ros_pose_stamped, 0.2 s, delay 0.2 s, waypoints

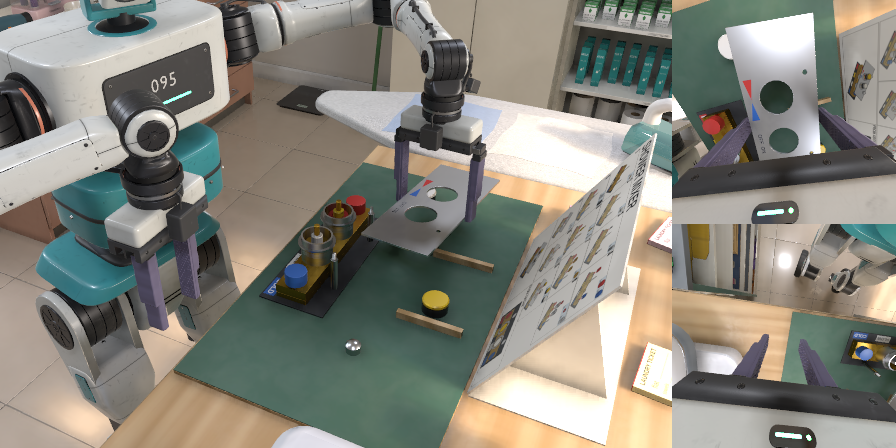R 374 -204 173, 0 0 -100, -21 98 0, 56. L 471 298 109, 5 -3 -100, 100 8 5, 123. Base. Camera 944 -594 762, -50 65 -57, 79 62 0
right_pose: {position: {x: 0.3739, y: -0.2042, z: 0.1730}, orientation: {x: 0.104, y: -0.995, z: 0.002, w: 0.002}}
right_gripper: {position: 0.0564}
left_pose: {position: {x: 0.4706, y: 0.2985, z: 0.1092}, orientation: {x: 0.677, y: 0.735, z: 0.005, w: 0.030}}
left_gripper: {position: 0.1225}
base: {forward: 0.0000, left: 0.0000, turn_left: 0.000}

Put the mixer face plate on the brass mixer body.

right_pose: {position: {x: 0.3740, y: -0.2039, z: 0.1728}, orientation: {x: 0.104, y: -0.995, z: 0.002, w: 0.001}}
left_pose: {position: {x: 0.3627, y: 0.1843, z: 0.1356}, orientation: {x: 0.664, y: 0.747, z: 0.009, w: 0.028}}
left_gripper: {position: 0.1125}
base: {forward: 0.0000, left: 0.0000, turn_left: -0.001}
